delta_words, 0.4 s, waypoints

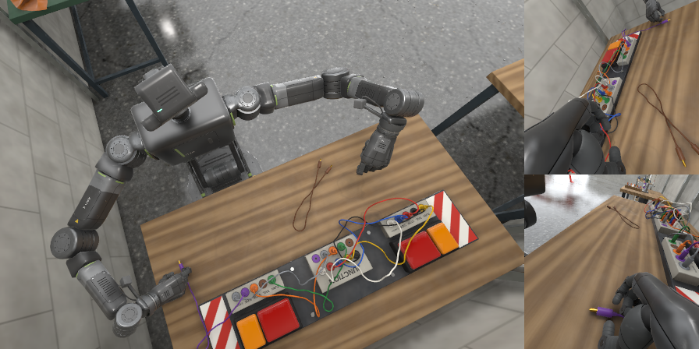R -344 937 -66, -13 92 37, 95 0 32, 15, tips 17 26 107, 17 69 108, 6 43 74, -10 40 66, -21 39 59. L 295 740 278, 0 100 0, 37 0 93, 15, tips 17 -25 106, 17 -68 108, 6 -43 75, -10 -40 66, -21 -39 60. Base. Camera 1781, -3 95 31, 100 4 0

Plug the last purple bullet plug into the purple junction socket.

R right 5 down 17 away 9 ccw 12 open 1t500500500i499500501m500500500r500500500l500500500 L right 0 open 1t500499500i500500500m500500500r500500500l500501500 B500500500
